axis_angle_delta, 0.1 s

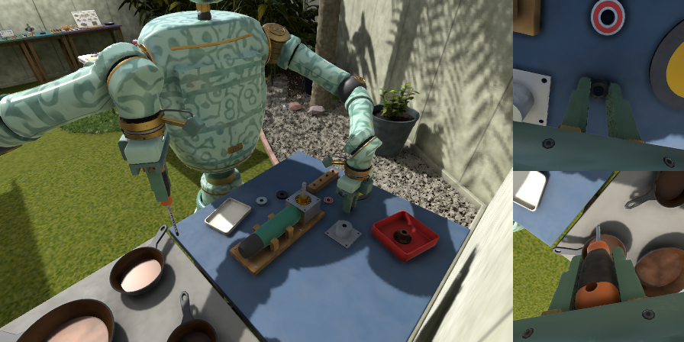R 399 -308 271, -1 -3 -100, 88 -47 1, 30. L 512 163 22, 0 0 -100, -11 99 0, 19. Base. Camera 830 -385 585, -67 46 -58, 60 80 -5

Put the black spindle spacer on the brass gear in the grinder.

right position: 0.0 0.0 0.0; gripper: 0.0
left position: 0.0 0.0 2.6; gripper: 0.0
base: 0.0 0.0 0.0
